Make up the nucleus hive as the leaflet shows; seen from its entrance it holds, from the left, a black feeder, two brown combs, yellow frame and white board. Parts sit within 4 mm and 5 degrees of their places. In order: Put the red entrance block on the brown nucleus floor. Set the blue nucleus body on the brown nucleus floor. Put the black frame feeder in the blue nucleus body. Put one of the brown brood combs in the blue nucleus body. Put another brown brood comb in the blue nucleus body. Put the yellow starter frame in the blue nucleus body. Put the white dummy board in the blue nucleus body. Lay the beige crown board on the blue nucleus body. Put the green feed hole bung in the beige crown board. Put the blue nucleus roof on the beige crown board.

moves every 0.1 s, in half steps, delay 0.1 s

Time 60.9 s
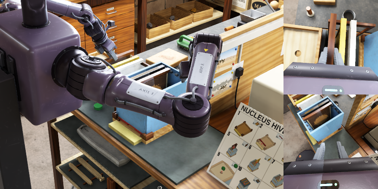C532 R545697587488576563598500519035e532656472 L471735707539586534567499425018e377645662

L500396498e491466495
L500392498
L500394496
L503398494
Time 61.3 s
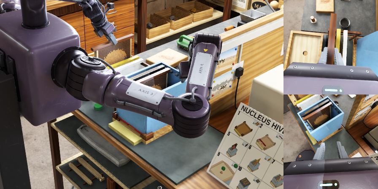C532 R545697587488576563598500519035e532657472 L471713707539586534567499425018e373638660

L509408487
L517422474
L528436461
L539454448e536470500
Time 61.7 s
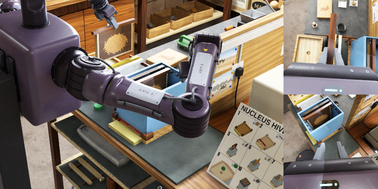C532 R545697587488576563598500519035e533657472 L474694704539586534567499426018e376633660

L548470437e544472502
L555484426e550476501
L560494418
L564496415
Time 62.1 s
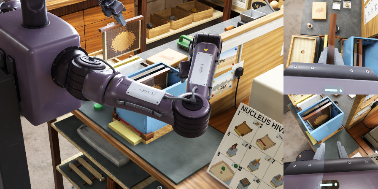C532 R545697587488576563598500519035e532657472 L485689689539586534567500426018e386627660

L562498415
L562498415
L562498415e579482486
L562498415e582480480
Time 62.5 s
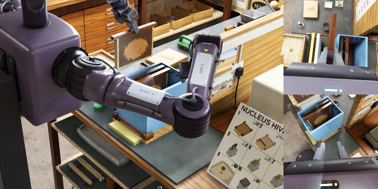C532 R545697587488576563598500519035e532656472 L499689671539586534567500426018e402624658

L560496418e584482473
L558496420
L553498428
L537498446
